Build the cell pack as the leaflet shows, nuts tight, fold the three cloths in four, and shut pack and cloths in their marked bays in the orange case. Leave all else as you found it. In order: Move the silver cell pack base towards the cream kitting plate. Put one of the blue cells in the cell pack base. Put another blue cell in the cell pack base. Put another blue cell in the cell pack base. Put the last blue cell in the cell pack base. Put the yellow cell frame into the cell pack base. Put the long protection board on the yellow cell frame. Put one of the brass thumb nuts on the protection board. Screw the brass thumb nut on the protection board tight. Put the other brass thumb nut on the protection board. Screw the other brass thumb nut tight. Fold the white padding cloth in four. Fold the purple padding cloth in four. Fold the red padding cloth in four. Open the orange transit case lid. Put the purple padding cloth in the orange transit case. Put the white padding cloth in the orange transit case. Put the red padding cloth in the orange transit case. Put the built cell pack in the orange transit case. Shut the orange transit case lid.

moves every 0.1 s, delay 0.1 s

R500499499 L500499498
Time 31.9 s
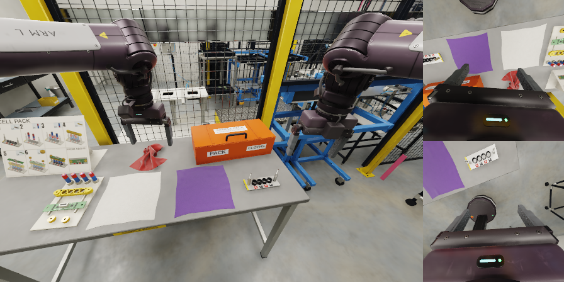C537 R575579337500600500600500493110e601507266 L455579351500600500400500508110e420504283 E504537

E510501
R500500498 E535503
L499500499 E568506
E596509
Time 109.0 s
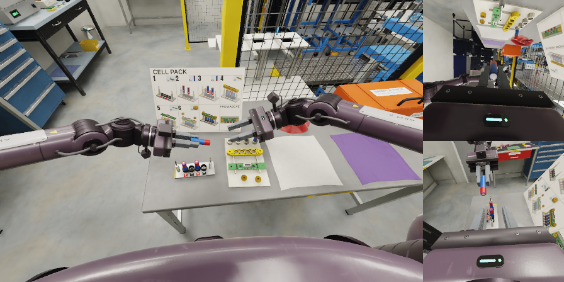C553 R519606338408539491490500600040e624554278 L492603327593535509490500599017e380547266 E494553

R515511511502499484500 L496509499499500515500
R516510511502499484500 L496508499498500516500
R515510511502500485500 L496508499498500516500
R515510511502500485500 L496508499499500515500
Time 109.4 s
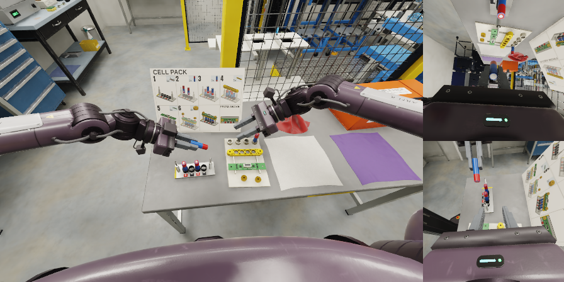C553 R526611343420560492490500599040e621549282 L491608327582556508490500599017e383540269 E494553

R516510511502500484500 L496508499499500515500
R516509511502500484500 L496508499498500515500
R516510511502500484500 L496508499498500515500
R516509512502500484500 L495508500499500516500
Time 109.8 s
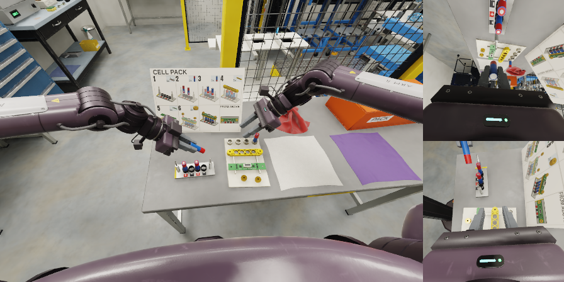C553 R533615348437577493490500599040e617545287 L489612327567574507490500599017e388533274 E494553

R516509511501500484500 L495507500499500516500
R516509511502500485500 L495506499498500515500
R517509511502500485500 L495507499498500515500e526482516
R517508512502500484500 L494507499499500516500
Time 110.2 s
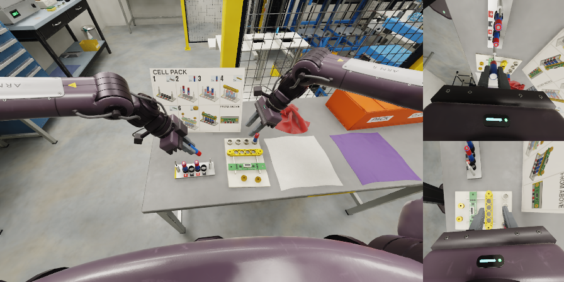C553 R541620354456590495490500599040e611540293 L487615328548588505490500599017e396526280 E494553

R516508511502500484500e478487516 L494506499499500516500
R516507511502500484500 L494506499498500515500
R517508511502500484500 L494507499498500515500
R516508511502500485500 L494507499499500515500
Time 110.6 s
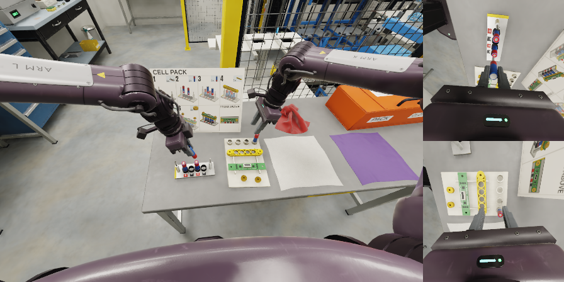C553 R549624360479598498489500599040e603535299 L484619328526597502490500599017e408519286 E494553

R514508510502500487500 L495506499499500515500
R512511507501500489500 L495508498499500513500
R508514504501500492500 L496510498499500510500
R504514501501500496500 L497514499499500506500
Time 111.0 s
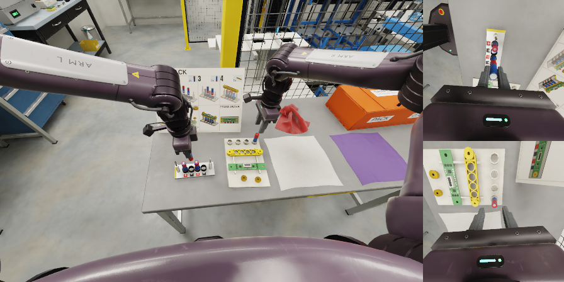C553 R555629364497600499489500599040e595534304 L482622328505600501490500599017e421516291 E494553

R501513500 L498517499499500503500
R499510499 L499517498e510508507
R498505499 L499516498
R499501498 L499515499501500500500
